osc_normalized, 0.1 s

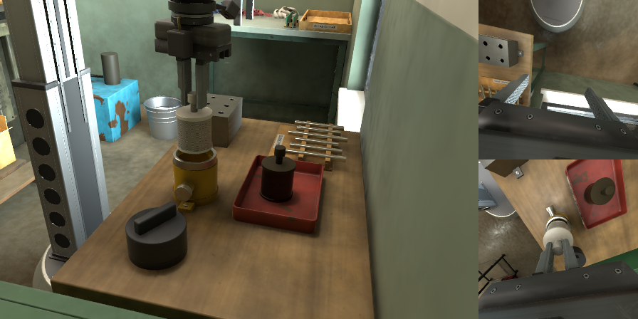R 503 -404 185, 0 0 -100, 98 -19 0, 18. L 442 118 242, 0 0 -100, 0 100 0, 110. Camera 738 -982 403, -23 85 -47, 96 27 4

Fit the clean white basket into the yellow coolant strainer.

[-0.001, 0.005, -0.034, 0.000, 0.000, 0.000, 0.86, 0.000, 0.000, 0.000, 0.000, 0.000, 0.000, -1.00]
